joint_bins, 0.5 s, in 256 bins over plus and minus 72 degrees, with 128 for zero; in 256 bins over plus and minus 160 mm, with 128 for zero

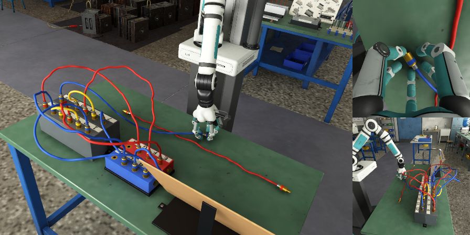R joints -28 36 116 15 29 72, 456 248 19, -7 10 -99, 55 -82 -13, 42, tips 0 -29 147, 28 -9 147, 17 24 147, -17 23 147, -27 -9 146. Torso joints 702. Base. Camera 1390 678 798, -70 -44 -57, -57 82 6

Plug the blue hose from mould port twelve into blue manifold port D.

128 129 128 128 128 128 68 128 129 128 128 128 128 128 128 128 128 128 128 128 128 128 128 128 128 128
